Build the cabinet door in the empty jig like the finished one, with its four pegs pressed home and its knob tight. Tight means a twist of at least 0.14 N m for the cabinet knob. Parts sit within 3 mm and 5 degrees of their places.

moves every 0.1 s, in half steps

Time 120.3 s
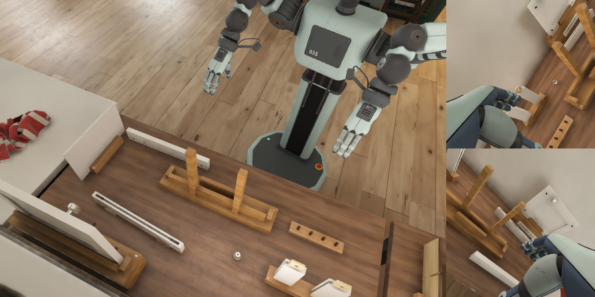C555 R508669434501600501443501418080t513490603i518589604m503590605r489590602e514600519 L591652367500600500558500582081t513510603i518411604m503411605r489410602e670598407

R502498502 L502498502
R502500502 L502500502
Re495494494 Le497494494
Re493486491 Le499488490
R500500502e491480489 Le499482488
Re489480487 Le499480488
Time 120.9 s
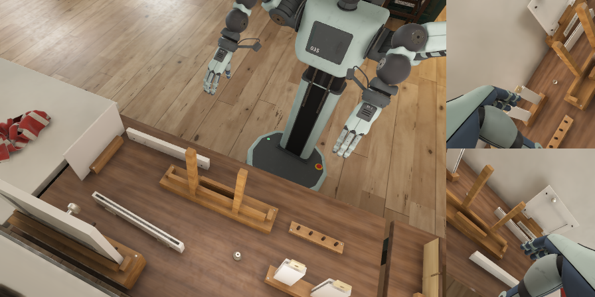C555 R508669434501600501443501418080t513490603i518589604m503590605r489590602e513597518 L591652367500600500558499582081t513510603i518411604m503411605r489410602e670596406

Re489478487 Le497478488
Re490478487 Le497478488
R502498502e493482489 Le497482490
Re495488491
hold
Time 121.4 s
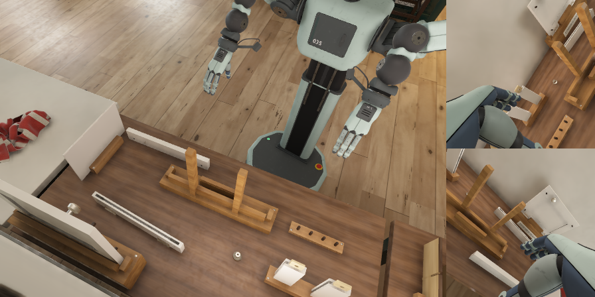C555 R508669434501600501443501418080t513490603i518589604m503590605r489590602e511592516 L591653367500600501558499582081t513510603i518411604m503411605r489410602e670590404

hold
hold
hold
hold
B503497498
B509492494
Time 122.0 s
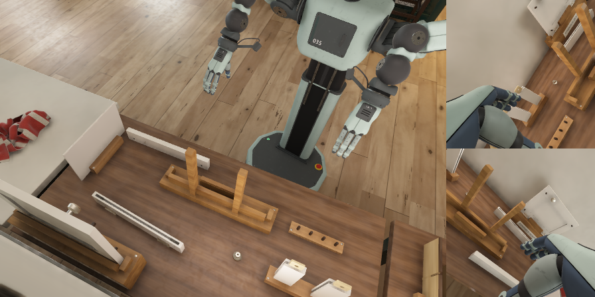C555 R508668434500600501442501418080t513490603i518589604m503590605r489590602e511592516 L590652367500600500558500581081t513510603i518411604m503411605r489410602e669590404

B516485489
L490500501 B524478484
B531471479
B536465475
B541460471
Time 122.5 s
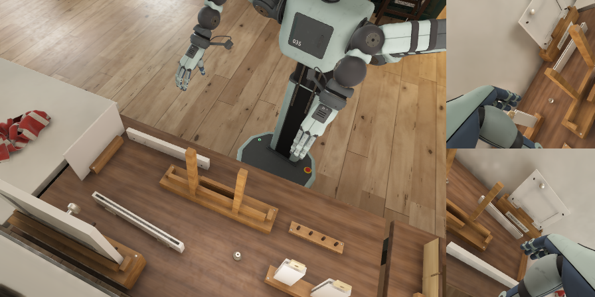C555 R481669439501600501437501423080t513490603i518589604m503590605r489590602e493593520 L559653366500600501564499577081t513510603i518411604m503411605r489410602e644590397

B545456469
B547453467
B548452466
B549452465
B550452465
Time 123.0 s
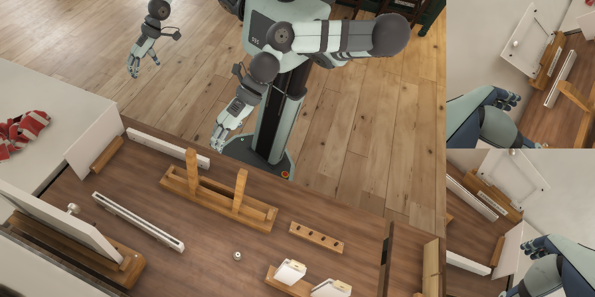C555 R439669452501600500427501431080t513490603i518589604m503590605r489590602e462592530 L507653369500600500573499568081t513510603i518411604m503411605r489410602e597590390

L502498504 B548453466
B545456469
B541460472
B536465475
B531471478
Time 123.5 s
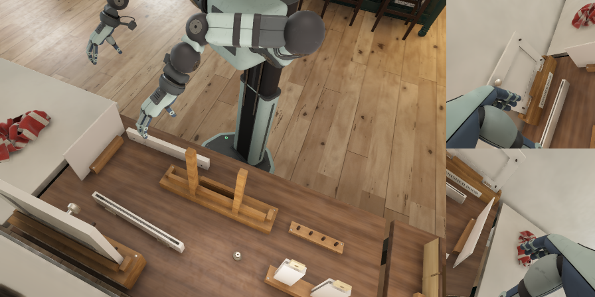C555 R403669467501600500421501439080t513490603i518589604m503590605r489590602e434592544 L462653378501600500580499560081t513510603i518411604m503411605r489410602e552590389

B524477483
B518483488
B510490493
hold
hold
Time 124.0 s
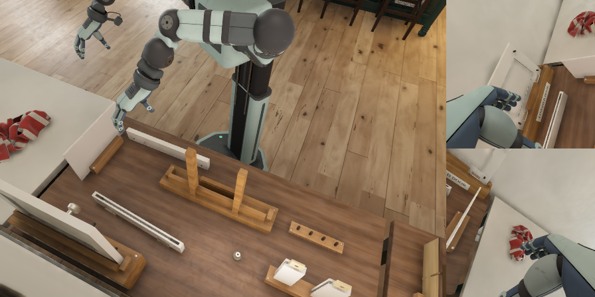C555 R394669472501600500419501442080t513490603i518589604m503590605r489590602e425592549 L449653382501600500582499558081t513510603i518411604m503411605r489410602e537590389

hold
hold
hold
hold
hold
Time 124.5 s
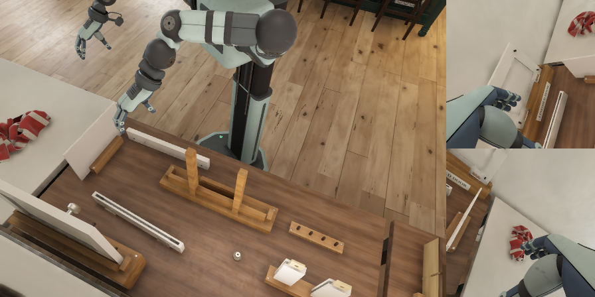C555 R394669472501600500419501442080t513490603i518589604m503590605r489590602e425592548 L450653381501600500582499558081t513510603i518411604m503411605r489410602e537590389

hold
hold
hold
L499516490500494500500t500499500i500501500m500501500r500501500
L493538477500488498500t500496501i500504501m500504500r500505500
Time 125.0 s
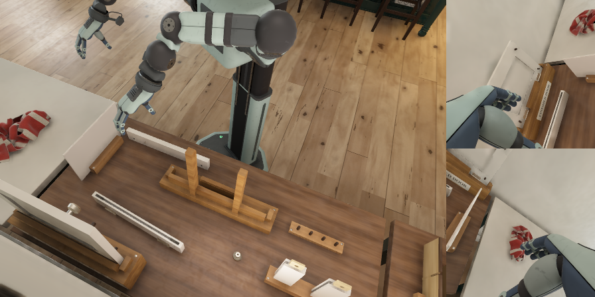C555 R395668472501600500419501442080t513490603i518589604m503590605r489590602e425592549 L450655380501600500580499560081t513510603i518412605m503411605r489411602e536590389

L488568461502480496500t500493501i500507501m500508500r500508500
L483588452502474496500t500490501i500509501m500510500r500510500
L478604446500474498500t500489500i500510500m500511500r500510500
L476612444498476498500t500489500i500511500m500511500r500511500
L476616444498478500500t500489500i500511500m500511500r500511500
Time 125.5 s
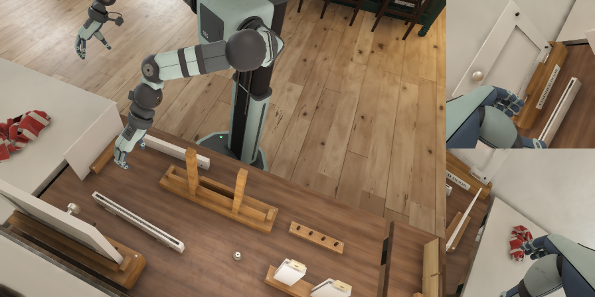C555 R394669472501600500419501442080t513490603i518589604m503590605r489590602e425592548 L444681366504600501565496576055t513495605i518427605m503427605r490426602e522600386

L476616446498482500500t500495500i500502500m500501500r500506500e436576483
L480616444498486500500t501480497i500509499m500505499r500505500
L483616441498488502500t500499500i500502500m500503500r500502500
L489616439498492504500t500499500i500504500m500505500r500503500
L495614440498494504500t499505501
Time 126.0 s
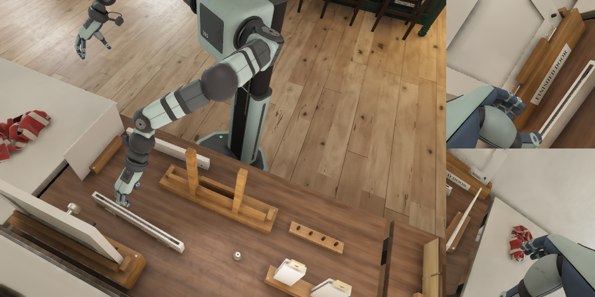C555 R394669472501600500419501442080t513490603i518589604m503590605r489590602e425592549 L439709352503600501556497583040t513485604i518434605m503433605r490433602e508620383

L500608450498496504500i500501500
L504598463498500504500
L502576482498502504500
L503550494498500504500
L502522500
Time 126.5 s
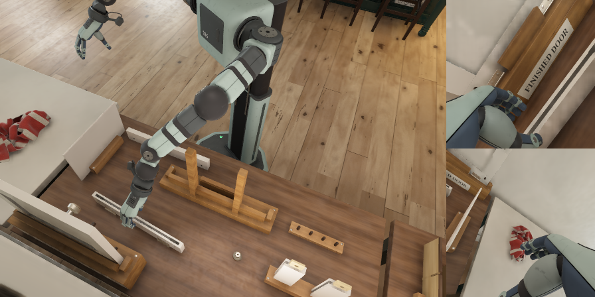C555 R394669472501600500419501442080t513490603i518589604m503590605r489590602e425592549 L438734344500600501555500583040t512487605i518435605m503434605r490434602e503638383

hold
hold
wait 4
L502496504
hold
hold
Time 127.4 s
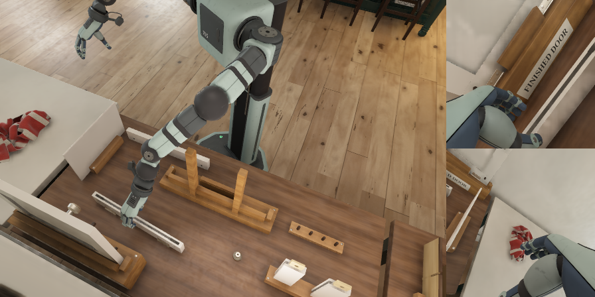C555 R394669472501600500419501442080t513490603i518589604m503590605r489590602e425592549 L438733344500600500555500583040t512487605i518435605m503434605r490434602e503638383

hold
L504510498t500497500i500504500m500503500r500504500
L503520494t500495500i500505500m500505500r500505500
L504526496t500495500i500505500m500505500r500505500
L502522498t500495500i500505500m500505500r500505500
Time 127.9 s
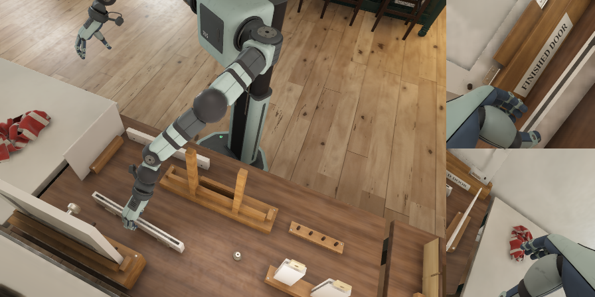C555 R394669472501600500419501442080t513490603i518589604m503590605r489590602e425592549 L438738343500600501555500583031t512483605i518440605m504439605r490439602e502642384

L504520502t500496500i500505500m500505500r500505500
L502514502t500495500i500505500m500505500r500505500
L502508502t500495500i500506500m500505500r500505500
Lt500495500i500506500m500505500r500505500
Lt500495500i500506500m500505500r500505500
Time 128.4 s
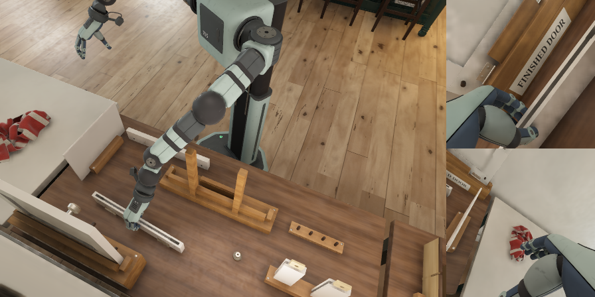C555 R394669472501600500419501442080t513490603i518589604m503590605r489590602e425592549 L438741343499600501555500583018t513477605i518446606m504446605r490447602e501645384

Lt500500499i500500499m500505500r500505500
Lt500498499i500503499m500501500r500506500
Lt502480493i499512496m500504498
Lt504464484i499521492m500508496r500505498
Lt507455473i499526487m500512494r501508497
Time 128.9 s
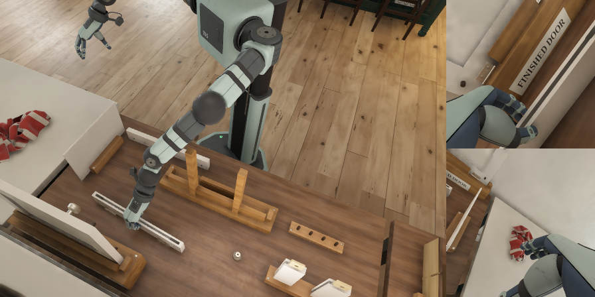C555 R394669472501600500419501442080t513490603i518589604m503590605r489590602e425592549 L438741343500600501555500583015t513476604i517448605m503449605r489450603e501645384

Lt506457474r501509496
Li499527487m501512494
L502494500i499527486
L502480500
L502462502498502500500
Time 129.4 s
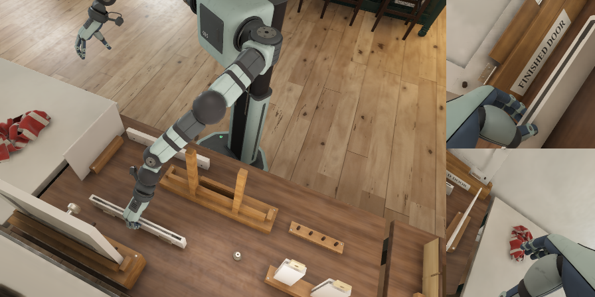C555 R394669472501600500419501442080t513490603i518589604m503590605r489590602e425592549 L439740343500600501555500583013t514474604i517448606m503449605r489452602e501644384

L499448508498520500500e519462486
L496442519500540498500r501506498e528456483
L492436537502556498500e532450482
L494434553502564498500
L499436564502568500500
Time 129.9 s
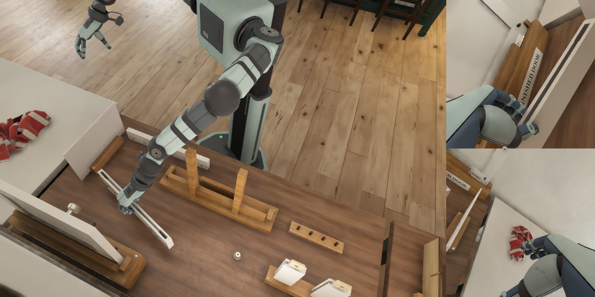C555 R394668472501600500419501442080t513490603i518589604m503590605r489590602e425592549 L437723351501600500586499552013t516475604i517448606m503450604r490453602e509630380

L508444572502570500500t502458474m501510495
L516446575502570500500
L525448576502570500500
L535450577502570500500
L544452574502568500500t501458474
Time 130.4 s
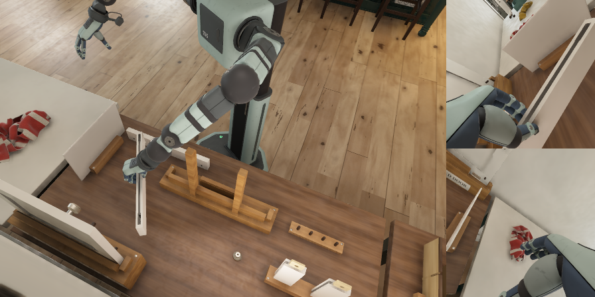C555 R394669472501600500419501442080t513490603i518589604m503590605r489590602e425592549 L442711369501600500600499496013t516475604i517448606m504450604r490453602e520617378

L554456570502568498500
L562458568502570498500e533466504
L567458563502570500500e533470504
L575458558502570500500
L582458551502570500500
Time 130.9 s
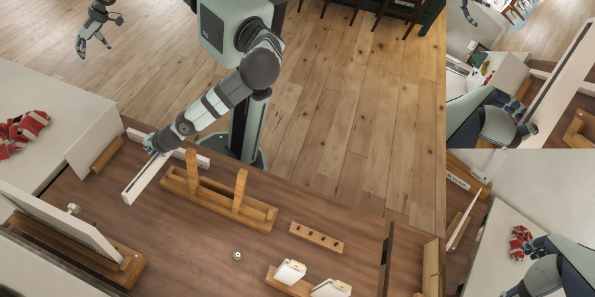C555 R394669472501600500419501442080t513490603i518589604m503590605r489590602e425592549 L461699387501600500573500432013t515475604i517448606m504450604r490452602e530606380

L589460542502568498500
L594460532500568498500t500458474r501507497
L599458521500570498500
L604458509500570498500
L606458496500570498500
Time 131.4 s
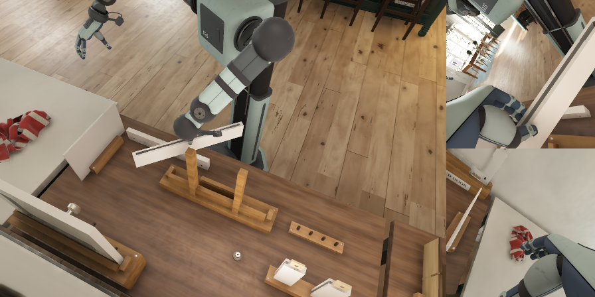C555 R394669472501600500419501442080t513490603i518589604m503590605r489590602e425592549 L486689392500600500519500402013t513475604i517448606m504449605r490452602e535593387

L608460480500568498500
L607462468500566498500
L596468457500560498500
L579474451500554498500e427476548
L559486453498542498500e420494537
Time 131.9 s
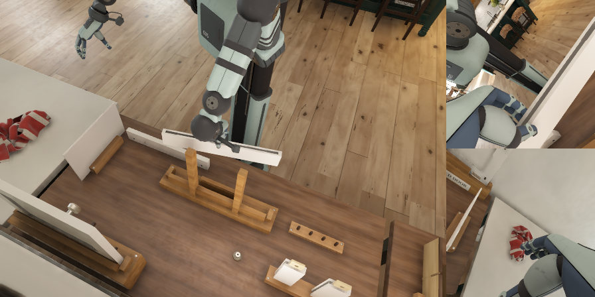C555 R395668472501600500419501442080t513490603i518589604m503590605r489590602e425592548 L510681382500600501465501406013t513475604i517448606m504449605r490451603e526581401

L540500461498530498500e418512523
L525526471498522500500e422532505
L514554478498516500500e428552486
L504582483498508500500e436572467
L498600486e443588456
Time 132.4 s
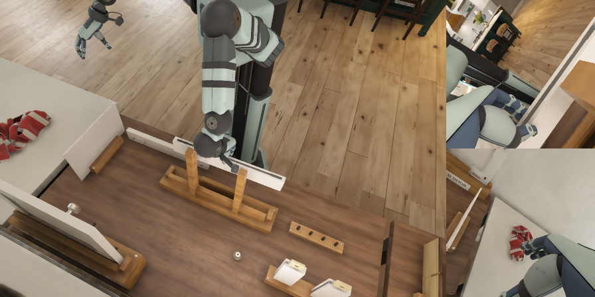C555 R394669472501600500419501442080t513490603i518589604m503590605r489590602e425592549 L514695375500600500451500413013t513475604i517448606m504449605r490451603e507591401

L499600488e455590457
L499588492e468582465
L499568494
L500552498
L500532498
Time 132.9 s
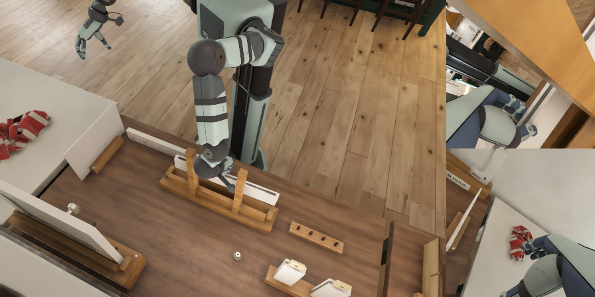C555 R394669472501600500419501442080t513490603i518589604m503590605r489590602e425592549 L513715373500600500451500413013t513475604i517448606m504449605r490451603e499610392

L500518500t501458475r501509496
L498512498
L500512498
L500506500
hold
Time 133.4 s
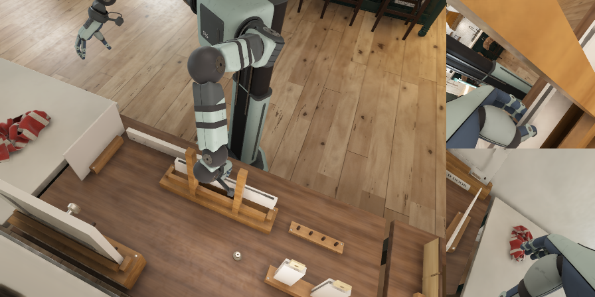C555 R394669472501600500419501442080t513490603i518589604m503590605r489590602e425592549 L513719372499600500452500413014t512475604i517448606m504449605r489451603e499614390

hold
hold
L496500498500502498500
L491502495500504496500
L487504491500504496500
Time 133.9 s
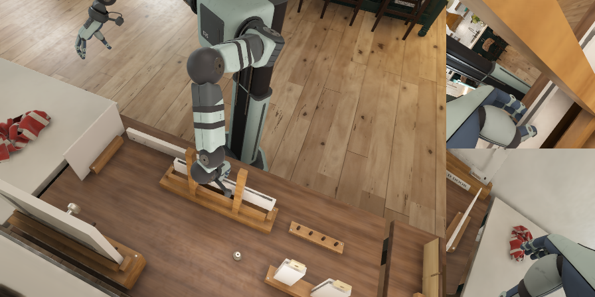C555 R394669472501600500419501442080t513490603i518589604m503590605r489590602e425592549 L511719371501600500450500413014t512475604i517448606m504449605r489451603e499615390

L485506492498504496500
L489510495
L496512498
L502514500
L502516500500500500500
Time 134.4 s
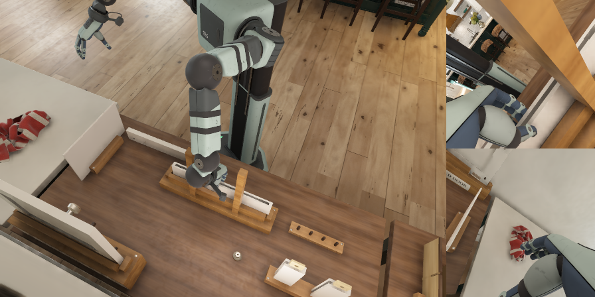C555 R394669472501600500419501442080t513490603i518589604m503590605r489590602e425592549 L509723370503600499449500414014t512475604i517448606m504449605r489451603e498619390

L500520502
L500524502t503458475r501510495
L500524502
L502524504
L502518502
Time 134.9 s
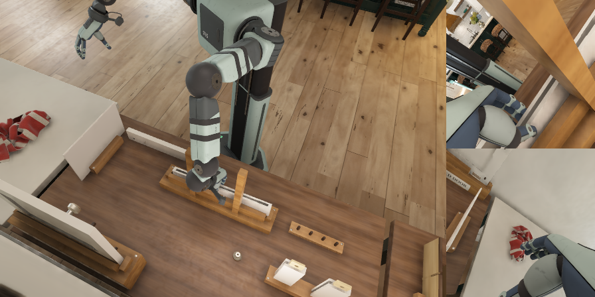C555 R394669472501600500419501442080t513490603i518589604m503590605r489590602e425592549 L509729370503600499449501414013t512475604i517449605m504449605r489451602e498624388

L502516502
L502518502
Li499526487m500510496r502509496
Lt507457473m500511495r501506498
hold
hold
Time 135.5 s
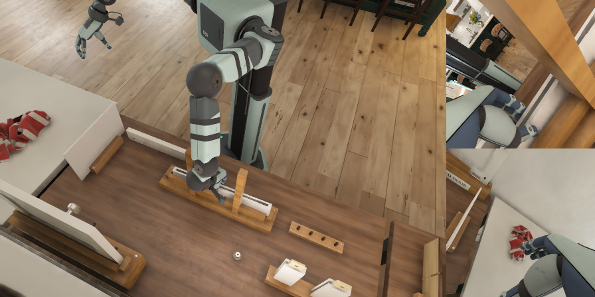C555 R394669472501600500419501442080t513490603i518589604m503590605r489590602e425592548 L509729370503600499449500414013t513475604i518449605m504450604r489451602e498625388

L502508500
L502502500
L500498502
L496496504
L494496505
L493500507500500502500
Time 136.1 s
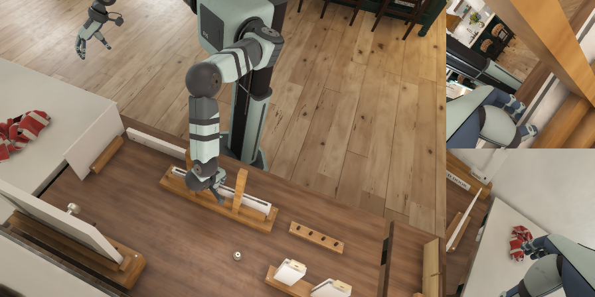C555 R394669472501600500419501442080t513490603i518589604m503590605r489590602e425592549 L508729370503600499449501414013t513475604i518449605m504450604r489451602e497624388

L497504506
L500510504500500504500
L502512502500500504500
L504512502
L506508499500500502500
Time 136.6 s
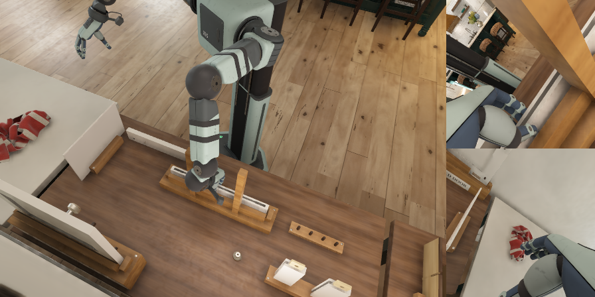C555 R394669472501600500419501442080t513490603i518589604m503590605r489590602e425592549 L507732371500600500448500414013t513475604i518449605m504450604r489451602e498626388

L504500502
hold
hold
hold
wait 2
L500500502
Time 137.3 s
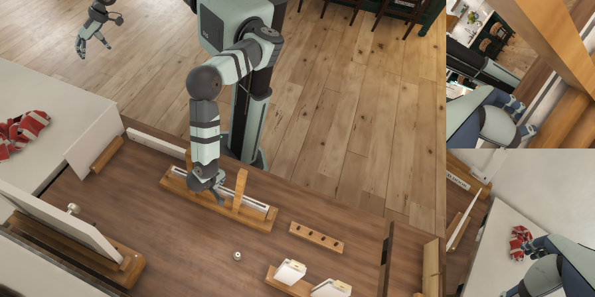C555 R394669472501600500419501442080t513490603i518589604m503590605r489590602e425592549 L507732371500600500448500415013t513475604i518449605m504450604r489451602e498626388

hold
L502498502500498500500
hold
hold
L502500502t502476491i499514495m500506498r501504499
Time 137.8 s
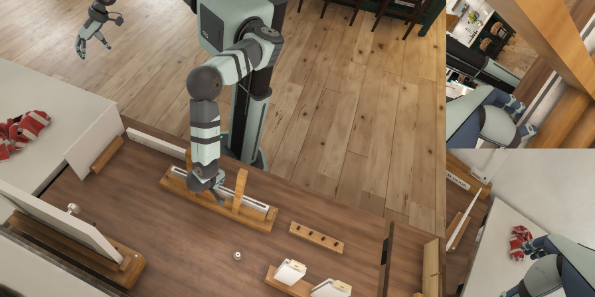C555 R394669472501600500419501442080t513490603i518589604m503590605r489590602e425592549 L507732371500600500449500414013t513475604i518449605m504449604r489451602e498626387

Lt501500500i500501500m500501500r500501500
Lt500501500i500499500m500499500r500499500
hold
Lt500499499i500499500m500498500r500498500
L500496502i500499500r500498500
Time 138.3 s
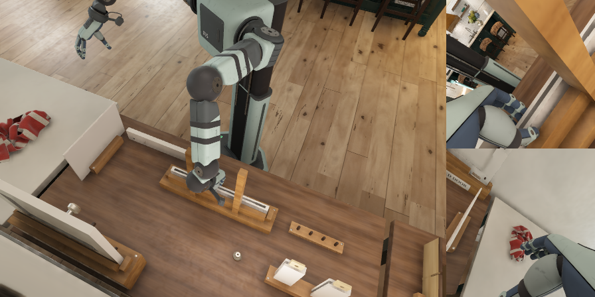C555 R394669472501600500419501442080t513490603i518589604m503590605r489590602e425592549 L507732371500600500449500414019t513478604i517447606m504448605r489450602e498626387

L500480504t500503499i500495500m500495500r500495500
L502460500498498500500t499506499i500491499m500491500r500490500
L501442488494480501500t499509500i500490500m500488501r500488500
L499434472488460503500t499506501m499491501r500490500
L500434448484446504500m499496500
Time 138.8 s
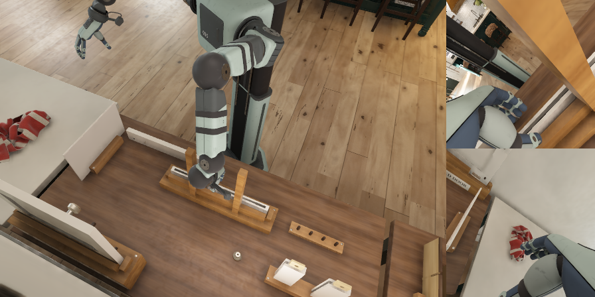C555 R394669472501600500419501442080t513490603i518589604m503590605r489590602e425592549 L507719366499600493466493406038t512487604i517436606m504435605r489436602e503616387

L504438427487438506500
L509444418489434507500t500499500
L513448420491434509500
L518450428493434511500
L523452435493434513500
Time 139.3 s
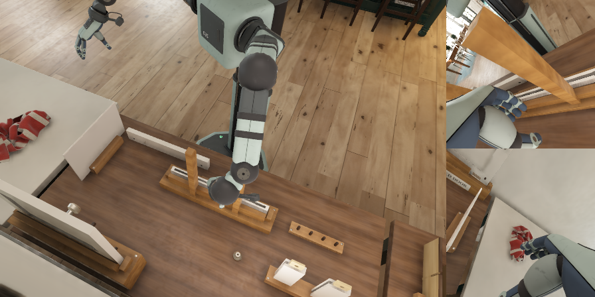C555 R395669472501600500419501442080t513490603i518589604m503590605r489590602e425592549 L510705345499599484527485405038t512486605i517436606m503435605r489435602e529609379

L532454440495432513500
L536454446495434513500
L541454451497434512500
L543456457497434512500
L548458462499436512500
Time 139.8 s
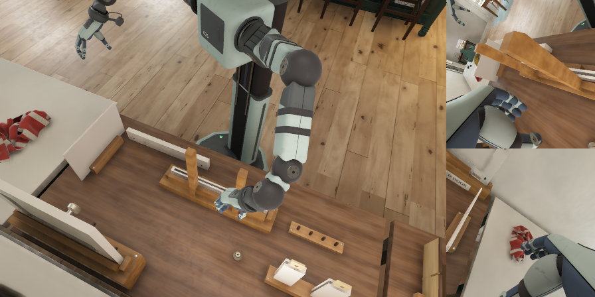C555 R395669472501600500419501442080t513490603i518589604m503590605r489590602e425592549 L520693331499598481578489439038t512486605i517436606m503435605r489435602e552606379

L549460466499438512500e575490522
L551462468499438512500e569490524
L555464470501438512500e551490524
L559464469501438512500e534488520
L561466467503436512500e524488517
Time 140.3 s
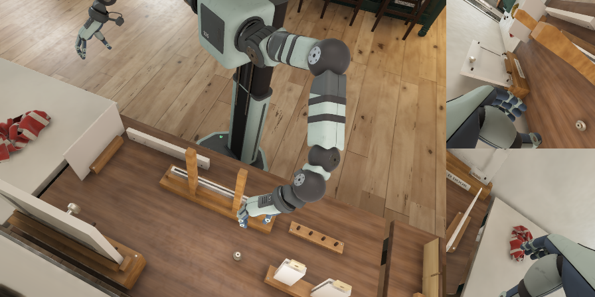C555 R395668472501600500419501442080t513490603i518589604m503590605r489590602e425592548 L534684321499598481600500492038t512486605i517436606m503435605r489435602e568603386

L562468463503434512500e516488514
L564472461505434511500e509492509
L566478458505434511500e504498504
L565484454507434509500e498504496
L563494449509434509500e489512487
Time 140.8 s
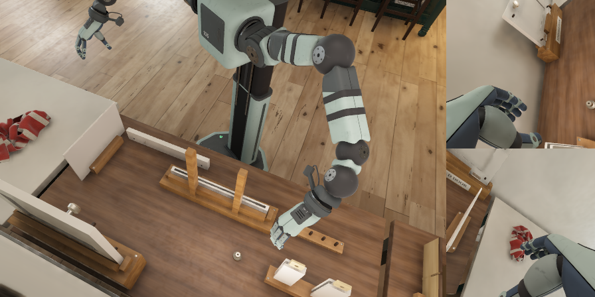C555 R395669472501600500419501442080t513490603i518589604m503590605r489590602e425592548 L551679309499599487586508551038t512486605i517436606m503435605r489435602e571602388

L558504445511434509500e481522478
L550524444515436506500e474538469
L541542449516440502500e476546466
L525556467512456501500e485544474
L509560487508476501500
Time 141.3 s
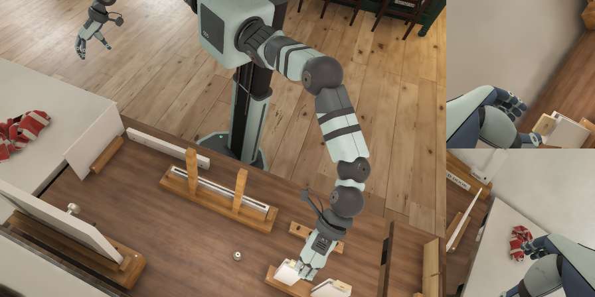C555 R394669472501600500419501442080t513490603i518589604m503590605r489590602e425592548 L561689297499600499551501586038t512486605i517436606m503435605r489435602e566611381

L502552500504490500500
L502538504
L501518506
hold
hold
hold
